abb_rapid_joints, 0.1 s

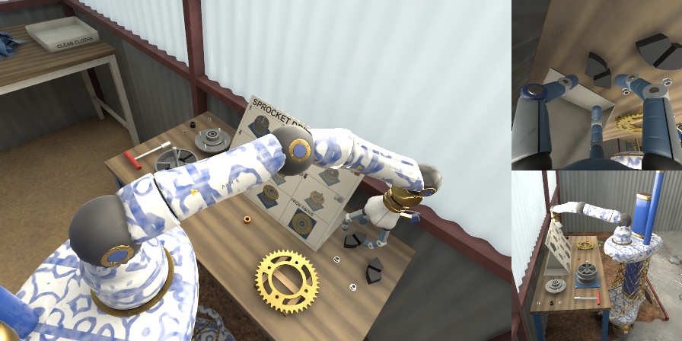R joints 50 75 -42 47 49 83 123, 338 -519 64, 5 23 -97, -90 43 5, 62, tips 0 -39 147, 34 19 147, -34 19 147. Torso joints 576. Base. Camera -161 -244 756, 69 5 -72, 15 -99 7
MoveAbsJ [50.1,75.4,-42.4,46.6,49.0,82.6,123.0], vmax, fine, tool0;
g_MoveTo 62.2;
Set_thumb [0.0,-39.4,146.7];
Set_index [34.1,19.2,147.1];
Set_middle [-33.5,19.3,146.7];
Set_torso [575.9];
Set_base [0.0,0.0,0.0];

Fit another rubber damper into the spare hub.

MoveAbsJ [50.2,75.5,-42.3,46.7,49.1,82.1,122.8], vmax, fine, tool0;
Set_thumb [0.0,-39.3,146.7];
Set_index [34.0,19.2,147.1];
Set_middle [-33.9,19.9,146.6];
Set_base [0.1,0.1,0.0];
